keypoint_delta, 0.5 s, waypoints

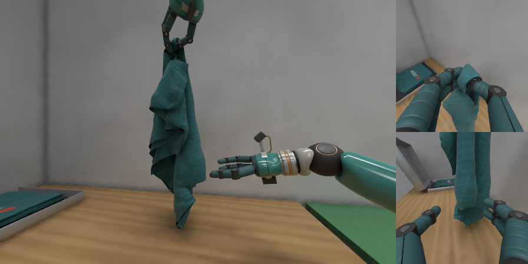R 62 102 390, -92 18 35, 35 -1 94, 79, tips 0 -49 145, 12 48 147, -12 47 147. L -80 -273 443, -47 42 77, 85 0 52, 0, tips 0 9 145, 12 -5 148, -12 -7 148. Base. Head -12 0. Camera 318, 0 0 100, 100 0 0

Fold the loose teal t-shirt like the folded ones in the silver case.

R468504527500501475488502489t500499500i500500500m500500500 L500500500t500469481i500528484m500526485 B500500500 E500500
